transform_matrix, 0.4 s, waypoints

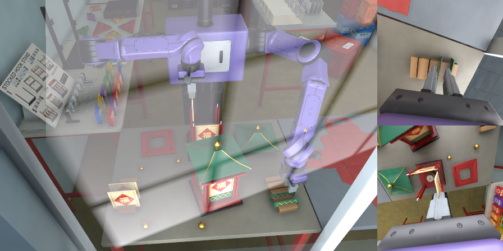R 311 -72 309, -5 0 -100, 1 -100 0, 2. L 600 271 81, -2 11 -99, 99 15 0, 20. Base. Camera 1175 -92 971, -72 0 -69, 4 100 -4
right matrix: 0.999 0.011 -0.048 0.311 0.011 -1.000 -0.001 -0.072 -0.048 0.001 -0.999 0.309; gripper: 0.002
left matrix: -0.144 0.989 -0.017 0.600 0.983 0.145 0.110 0.271 0.112 -0.001 -0.994 0.081; gripper: 0.020
base: 0.000 0.000 0.000

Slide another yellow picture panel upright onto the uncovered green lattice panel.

right matrix: 0.999 0.011 -0.048 0.311 0.011 -1.000 -0.001 -0.072 -0.048 0.001 -0.999 0.302; gripper: 0.000
left matrix: -0.143 0.990 -0.014 0.600 0.983 0.144 0.112 0.272 0.113 0.002 -0.994 0.079
